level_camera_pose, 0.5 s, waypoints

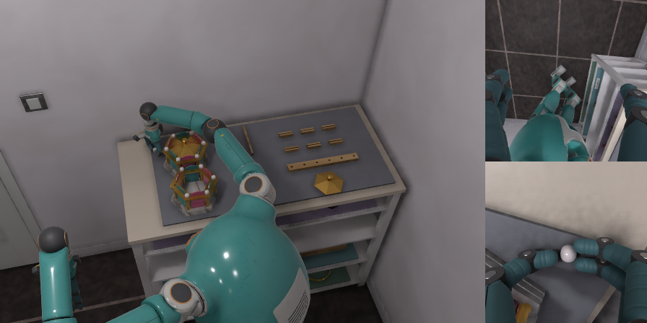R -350 1669 1484, 0 100 0, -55 0 83, 17, tips 0 -18 129, 12 16 131, -12 17 131. L -474 1395 719, 0 100 -1, -27 1 96, 126, tips 0 75 145, 12 -74 147, -12 -74 147. Base. Camera 1682, 1 76 65, 100 -1 0
R413917621500600500445500583017t500500500i500500500m500500500 L382849430500600499473501596126t500500500i500500500m500500500 B500500500

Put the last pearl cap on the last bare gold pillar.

R412919621500600500445500583008t500503499i500495499m500495499
